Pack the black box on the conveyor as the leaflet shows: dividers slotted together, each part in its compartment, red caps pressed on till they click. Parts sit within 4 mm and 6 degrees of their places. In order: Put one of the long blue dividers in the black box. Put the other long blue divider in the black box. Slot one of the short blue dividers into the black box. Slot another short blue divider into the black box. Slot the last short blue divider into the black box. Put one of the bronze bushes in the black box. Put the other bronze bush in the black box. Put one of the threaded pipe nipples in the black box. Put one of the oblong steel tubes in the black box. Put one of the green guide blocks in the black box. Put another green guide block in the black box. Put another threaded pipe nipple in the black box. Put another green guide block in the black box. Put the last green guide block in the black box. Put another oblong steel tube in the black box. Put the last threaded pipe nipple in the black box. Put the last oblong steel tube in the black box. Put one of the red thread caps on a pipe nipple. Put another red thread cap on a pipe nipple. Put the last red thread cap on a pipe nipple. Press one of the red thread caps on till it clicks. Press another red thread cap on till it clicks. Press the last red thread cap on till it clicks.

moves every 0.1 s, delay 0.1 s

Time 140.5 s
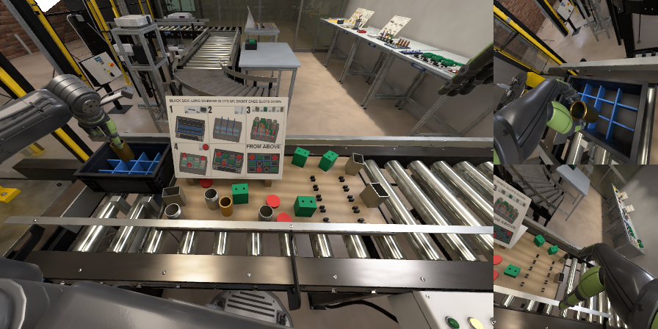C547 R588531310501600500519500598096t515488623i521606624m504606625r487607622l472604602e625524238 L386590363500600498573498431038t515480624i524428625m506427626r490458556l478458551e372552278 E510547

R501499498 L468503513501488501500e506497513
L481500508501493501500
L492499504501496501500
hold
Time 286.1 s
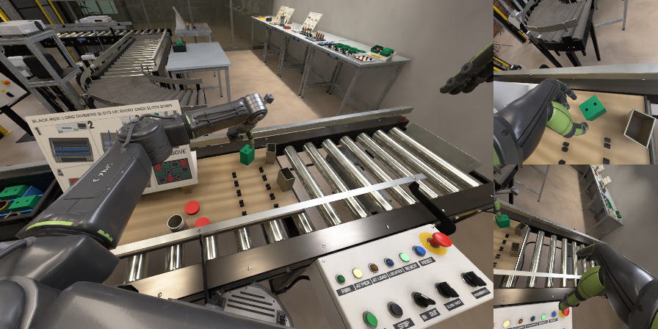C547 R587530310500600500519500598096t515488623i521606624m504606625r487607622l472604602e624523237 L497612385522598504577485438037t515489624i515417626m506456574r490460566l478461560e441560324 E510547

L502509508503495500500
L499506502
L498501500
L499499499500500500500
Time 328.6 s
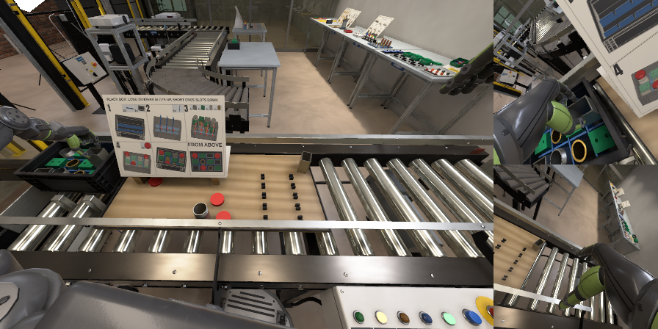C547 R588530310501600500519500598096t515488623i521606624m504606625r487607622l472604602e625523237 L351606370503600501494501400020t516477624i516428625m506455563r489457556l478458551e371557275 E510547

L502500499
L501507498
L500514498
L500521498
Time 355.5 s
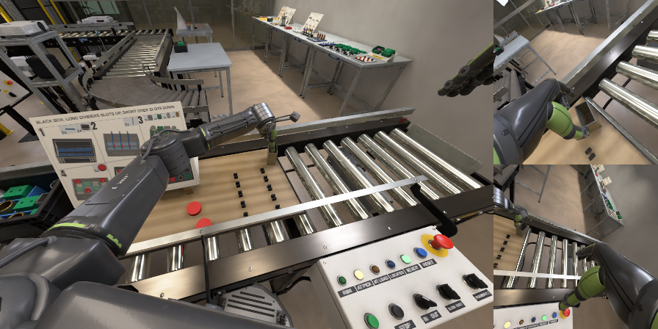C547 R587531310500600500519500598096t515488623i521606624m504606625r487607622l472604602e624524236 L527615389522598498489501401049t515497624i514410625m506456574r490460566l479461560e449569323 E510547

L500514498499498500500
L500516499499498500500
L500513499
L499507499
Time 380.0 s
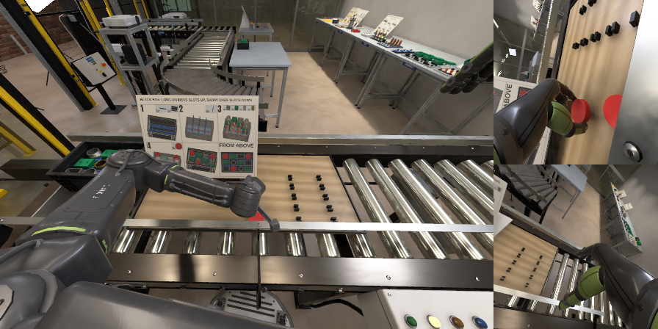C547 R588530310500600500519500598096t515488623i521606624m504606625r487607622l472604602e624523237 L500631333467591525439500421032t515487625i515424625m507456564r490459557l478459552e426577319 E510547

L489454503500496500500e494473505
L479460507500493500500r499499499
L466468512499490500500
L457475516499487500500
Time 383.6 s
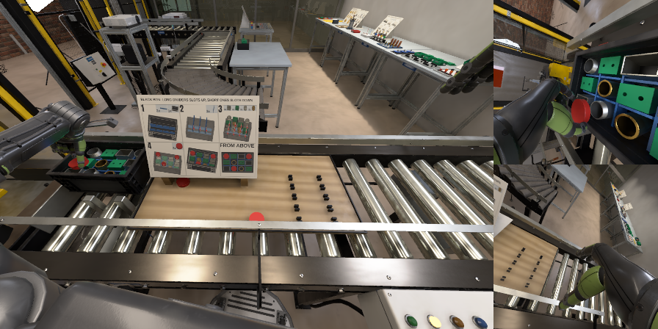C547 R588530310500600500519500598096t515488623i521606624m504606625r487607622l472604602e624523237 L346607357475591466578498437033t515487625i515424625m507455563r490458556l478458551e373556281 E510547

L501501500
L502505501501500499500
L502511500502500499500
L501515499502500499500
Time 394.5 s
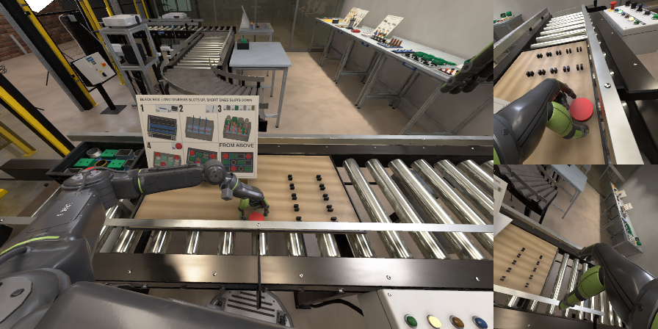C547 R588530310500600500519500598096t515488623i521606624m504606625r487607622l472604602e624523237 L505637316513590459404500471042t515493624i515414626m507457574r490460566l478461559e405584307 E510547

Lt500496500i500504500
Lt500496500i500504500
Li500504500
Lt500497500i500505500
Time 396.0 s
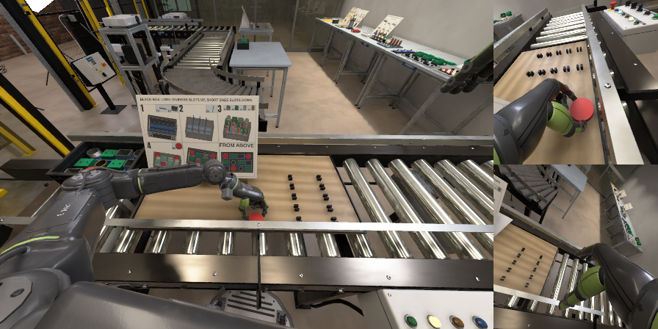C547 R588530310500600500519500598096t515488623i521606624m504606625r487607622l472604602e624523237 L505637316513590459404500471029t515484624i515423625m507456568r490460560l479460555e405584307 E510547

L500497499m500500497r500499497l500499498
L500494499e501494503
L499484500
L498473500t501488499m500499498r500499499l500499499
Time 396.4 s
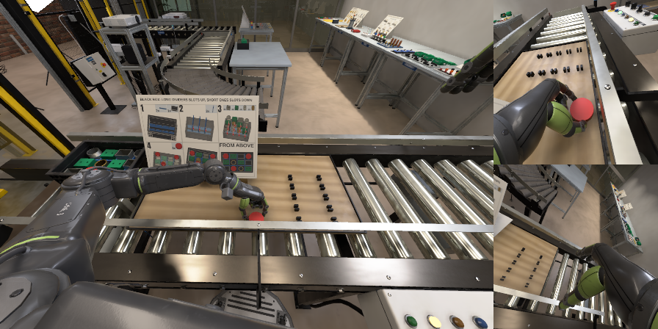C547 R588530310500600500519500598096t515488623i521606624m504606625r487607622l472604602e624523237 L506636316513590459404500471029t515484624i515423625m507456564r490459557l478459552e405583308 E510547

L499461500
L497453500500499500500
L488456502500496500500m500499500r500498499
L477466504499492500500
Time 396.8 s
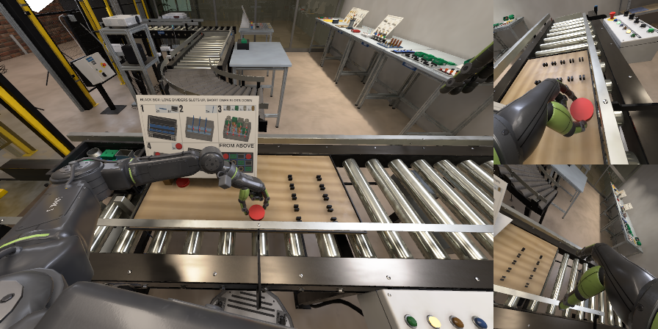C547 R588530310500600500519500598096t515488623i521606624m504606625r487607622l472604602e624523237 L505621317513590459404500471030t515484624i515423625m507455562r490458556l478458551e403577309 E510547

L464478507499488500500
L454486511500484499500
L450492512500482499500e460483464
L449493512499481500500
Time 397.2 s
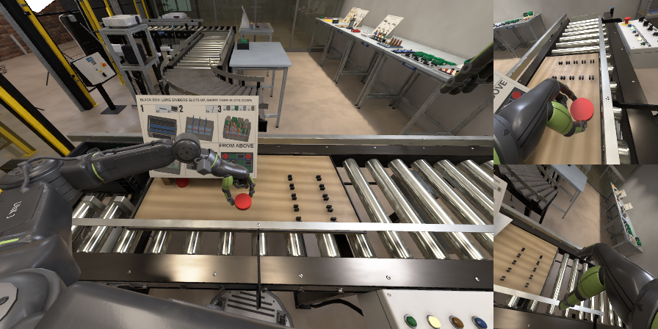C547 R588530310500600500519500598096t515488623i521606624m504606625r487607622l472604602e624523237 L491611320520590462411500455030t515484625i515423625m507455563r490457556l478458551e389570301 E510547

L449494511499482500500
L449494511499482500500
L449493512500481501500
L449493512500481501500
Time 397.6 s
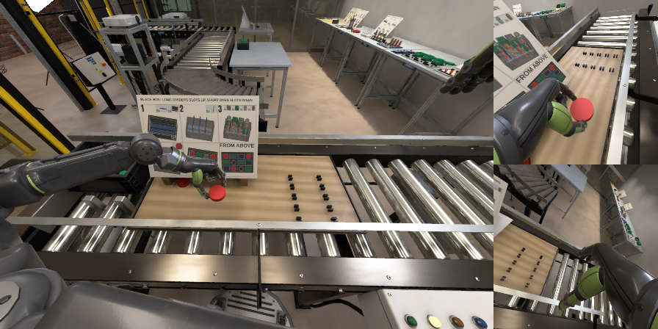C547 R588530310500600500519500598096t515488623i521606624m504606625r487607622l472604602e624523237 L470608326530590468427500432030t515484625i515423625m507455563r490457556l478458551e375562284 E510547

L449493511500482500500
L449494511500482500500
L450493511500481500500
L450493512499481501500
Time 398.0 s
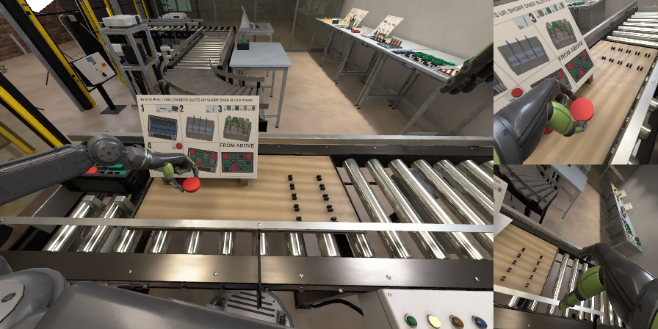C547 R588530310500600500519500598096t515488623i521606624m504606625r487607622l472604602e624523237 L449606332537590477448500414030t515484625i515423625m507455563r490457556l478458551e368555267 E510547

L450494511499482501500
L449494511500481500500
L450493511500481500500
L450493510500481501500e499494481
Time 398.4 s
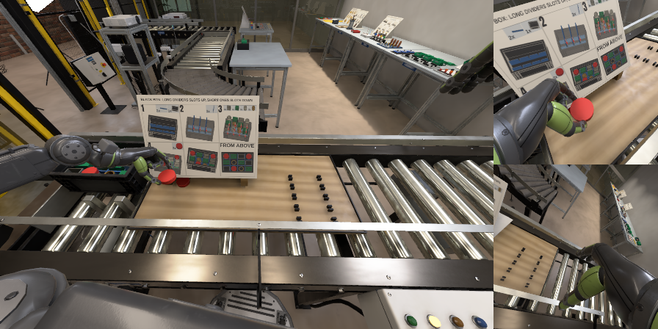C547 R588530310500600500519500598096t515488623i521606624m504606625r487607622l472604602e624523237 L428603338542590488474499403030t515484625i515423625m507455563r490457556l478458551e365548255 E510547

L450493511500481501500
L451493511500482501500
L450493511500481501500
L451494511500481501500
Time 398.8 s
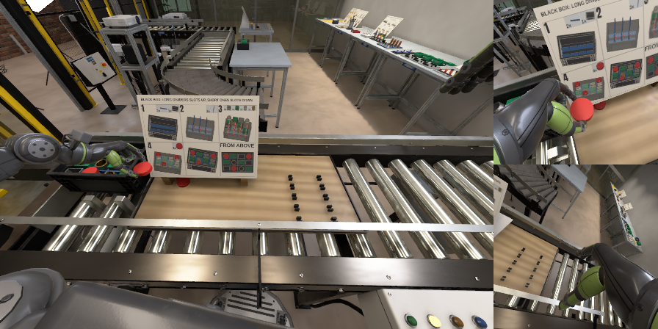C547 R588530310500600500519500598096t515488623i521606624m504606625r487607622l472604602e624523237 L406601344543590500502498400030t515484625i515423625m507455563r490457556l478458551e365546248 E510547

L453494512500481500500
L457495515500482500500
L467499523500481501500
L480504532500481501500
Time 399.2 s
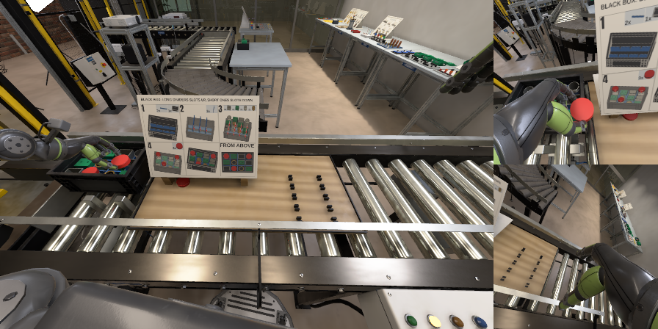C547 R588530310500600500519500598096t515488623i521606624m504606625r487607622l472604602e624523238 L386598351542590511530498404030t515484625i515423625m507455563r490457556l478458551e365545247 E510547

L493508541500481501500
L501511546500482501500
L505512548500482501500
L505511544500483501500
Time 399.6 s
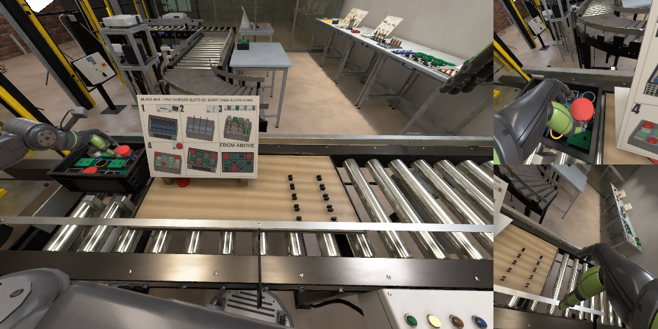C547 R588530310501600500519500598096t515488623i521606624m504606625r487607622l472604602e624523237 L380602368537590521555498416030t515484625i515423625m507455563r490457556l478458551e366551261 E510547

L504507533501487501500
L504504521501491501500
L503501509
L502499502
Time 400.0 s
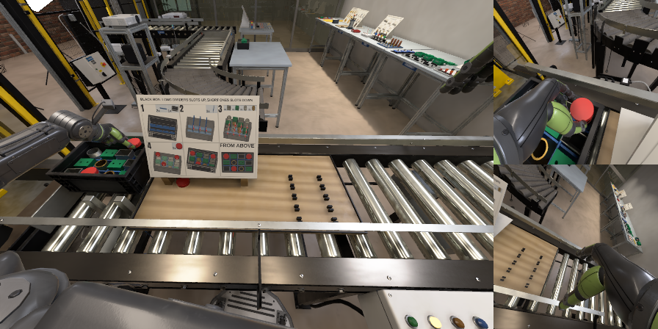C547 R588530310501600500519500598096t515488623i521606624m504606625r487607622l472604602e624523237 L381606381532590528569498428030t515484625i515423625m507455563r490457556l478458551e371559275 E510547

hold
hold
hold
hold
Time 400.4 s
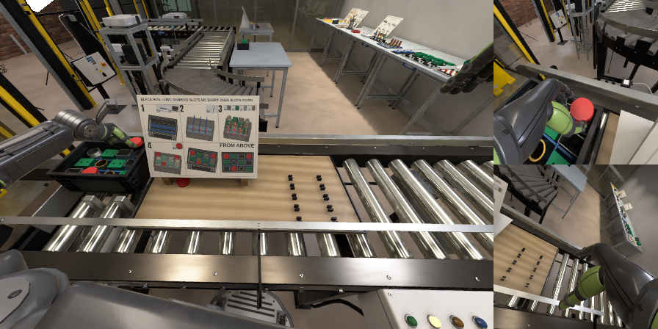C547 R588530310500600500519500598096t515488623i521606624m504606625r487607622l472604602e624523237 L381606383531591529571498429030t515484625i515423625m507455563r490457556l478458551e371560276 E510547

hold
L502499499
hold
hold
hold
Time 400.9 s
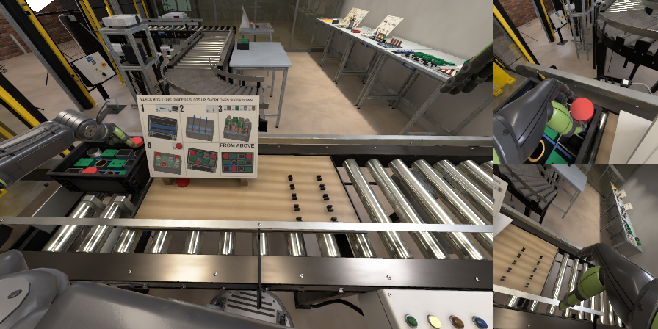C547 R588530310501600500519500598096t515488623i521606624m504606625r487607622l472604602e624523237 L382606383531591529571498429030t515484625i515423625m507455563r490457556l478458551e371560276 E510547

L500499497
L498500496501501500500
L496503495502502500500
L496507494502502499500
L498512496501502499500
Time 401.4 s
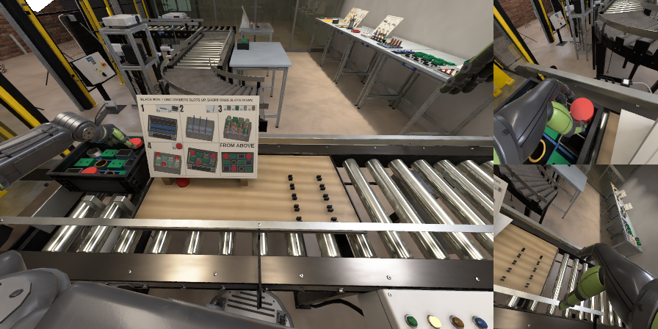C547 R588530310500600500519500598096t515488623i521606624m504606625r487607622l472604602e624523237 L381607383532590530570499428030t515484625i515423625m507455563r490457556l478458551e370559275 E510547

L500515498
L501515499t502487498i501511499
L501512500
L501508500
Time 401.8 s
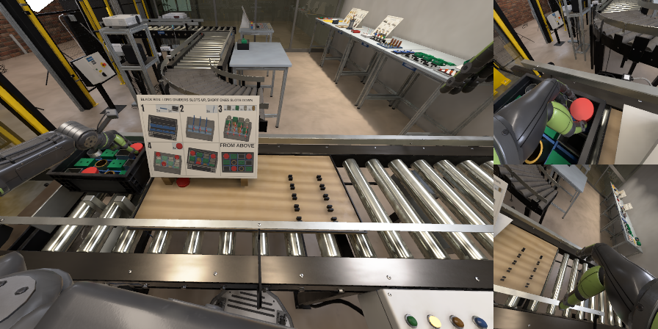C547 R588530310500600500519500598096t515488623i521606624m504606625r487607622l472604602e624523237 L380614382533590530568499427030t515484625i515423625m507455563r490457556l478458551e370560274 E510547

L501504499
L501501499
hold
hold
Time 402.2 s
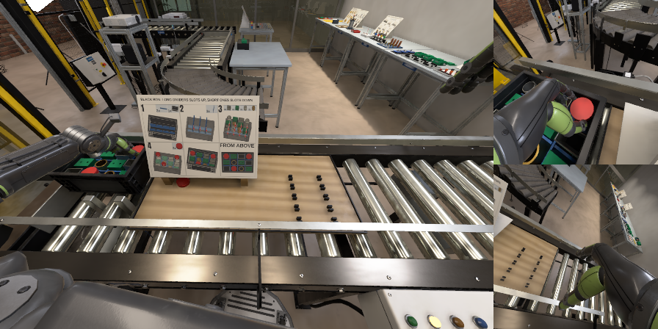C547 R588530310501600500519500598096t515488623i521606624m504606625r487607622l472604602e624523237 L380616382533590530568499427030t516483624i515422626m507455563r490457556l478458551e371561275 E510547

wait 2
L500499499499500500500t500489498i501513498
L500501499
L500502499499500499500
L501503499e501499504
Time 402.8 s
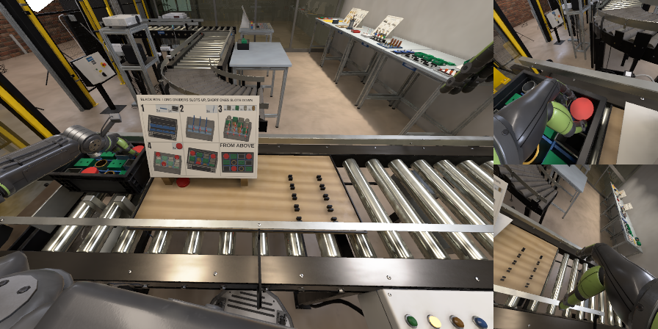C547 R588530310501600500519500598096t515488623i521606624m504606625r487607622l472604602e624523237 L380617382533590529568498427030t516483624i515423625m507455563r490457556l478458551e371561275 E510547

L501503499e501499504
L501503499e501500503
Lt500491499i501509499
L500500499t500497500i500503500
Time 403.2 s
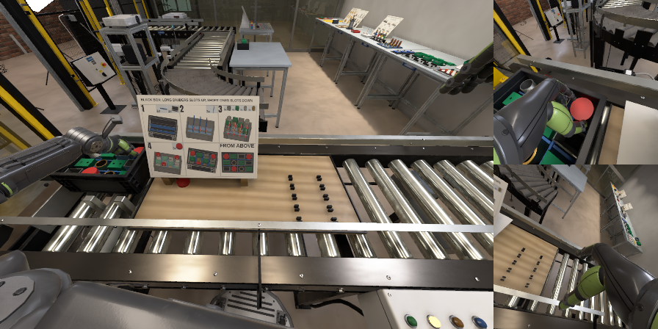C547 R588530310501600500519500598096t515488623i521606624m504606625r487607622l472604602e624523237 L381619382534590528568497427030t516484624i515423625m507455563r490457556l478458551e371561276 E510547

Lt500501500i500499500
Lt500503500i500497500
Lt500503500i500496500
hold
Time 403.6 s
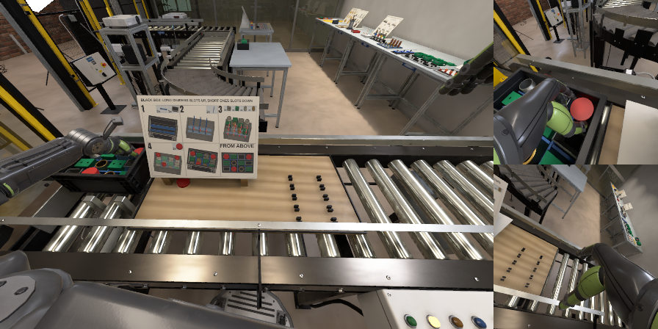C547 R588531310501600500519500598096t515488623i521606624m504606625r487607622l472604602e625523237 L380620382534590528568497427032t516485624i514422626m507455563r490457556l478458551e371561276 E510547

Lm500501503r500501502l500501501
Lm500501506r500504504l501502505
Lr500501505l500501503
Li501500500m500500506r500501503l501502504
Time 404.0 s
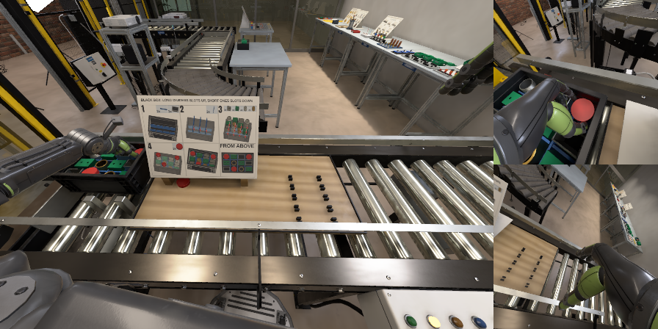C547 R588531310500600500519500598096t515488623i521606624m504606625r487607622l472604602e625523237 L380620382534590528568497427035t515487624i514418626m507456565r490458557l478459553e371561276 E510547

Lm500500505r500499505l501502503
Lm500501505
Ll500500502
L501497499r500500502
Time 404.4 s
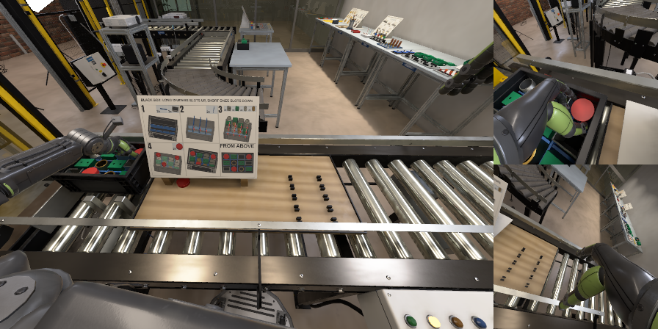C547 R588531310500600500519500598096t515488623i521606624m504606625r487607622l472604602e625523237 L380620382534590528568497427035t515488624i515418626m507456572r490459563l479462557e371561276 E510547

L501491499l500500501
L500482499l500500502
L500470499r500501501
L501463499
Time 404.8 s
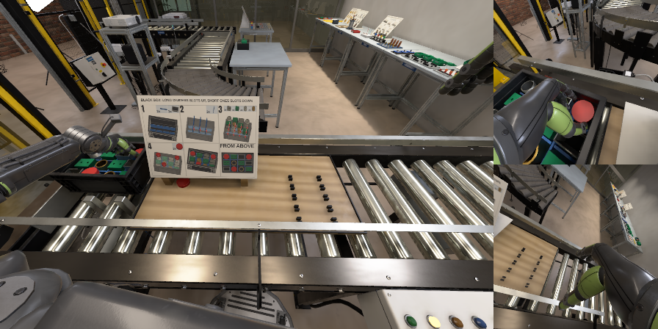C547 R588531310501600500519500598096t515488623i521606624m504606625r487607622l472604602e625523237 L380617382534590528568497427035t515488624i515418626m507457574r490459565l479462559e371561275 E510547

L501466499
L501477499
L501488499
hold
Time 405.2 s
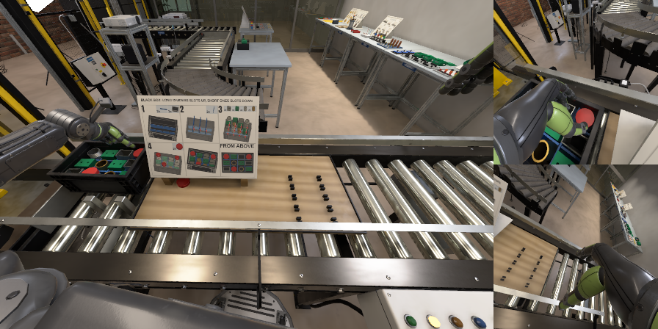C547 R588531310501600500519500598096t515488623i521606624m504606625r487607622l472604602e624523237 L380604382534590528568497427035t515488624i515418626m507457574r490460566l478461560e370558275 E510547

L500498499
hold
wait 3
Ri501500500r500492501l500499501
Ri502500500m501500500r500462496l502480507
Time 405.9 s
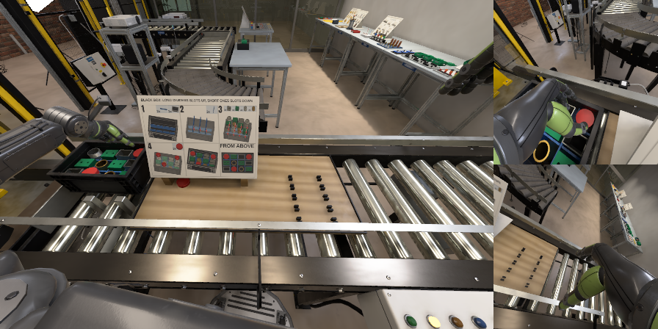C547 R588531310501600500519500598096t515488623i521606624m504606625r487607622l472604602e625523237 L380603382534590528568497427035t515488624i515418626m507457574r490460566l478461560e370558274 E510547

Rm502500500r502437471l505448499
Ri502500500m502500500r502445450l507437472
Rr502471450l505457453
Rr501494474l502484460
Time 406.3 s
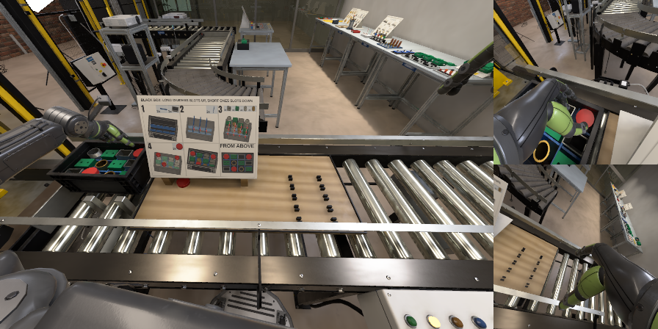C547 R588531310501600500519500598096t515488623i523605624m506606625r489541585l478544591e625523237 L380603382534590528568497427035t515488624i515418626m507457574r490460566l478461560e370558274 E510547

Rl500499483
Rr501500498l501500497
Rl501500498 B500504505
B499514518
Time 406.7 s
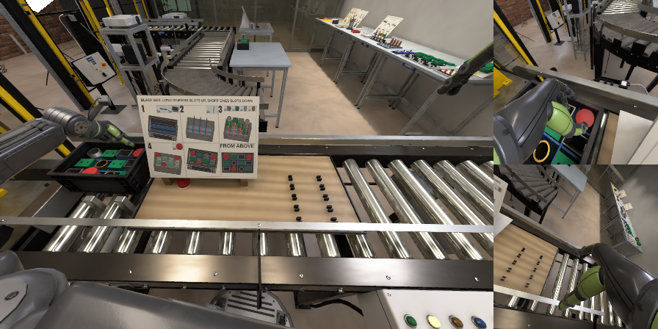C547 R588531310500600500519500598096t515488623i524605624m506606625r490540569l479538563e625523237 L380603382534590528568497427035t515488624i515418626m507457574r490460566l478461560e370558274 E510547

Rr500500498 B498527535
Rl500500498 B498539550
B497546559
B496547560
